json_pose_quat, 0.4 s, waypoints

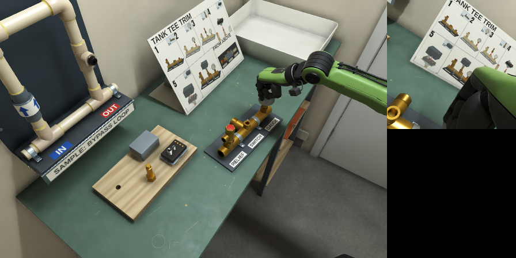R 639 -310 123, 11 -4 -99, 93 -34 12, 0, tips 21 44 80, 18 45 123, 6 43 74, -10 40 66. Base. Camera 550 398 773, 28 -58 -77, -91 -42 -1
{"arm": {"position": [0.639, -0.310, 0.123], "rotation": [0.051, 0.817, 0.573, 0.035], "gripper": 0.000, "thumb": [0.021, 0.044, 0.080], "index": [0.018, 0.045, 0.123], "middle": [0.006, 0.043, 0.074], "ring": [-0.010, 0.040, 0.066]}, "base": [0.000, 0.000, 0.000]}

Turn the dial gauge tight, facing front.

{"arm": {"position": [0.645, -0.342, 0.121], "rotation": [0.050, 0.837, 0.544, 0.033], "thumb": [0.022, 0.044, 0.081], "index": [0.016, 0.049, 0.125]}}
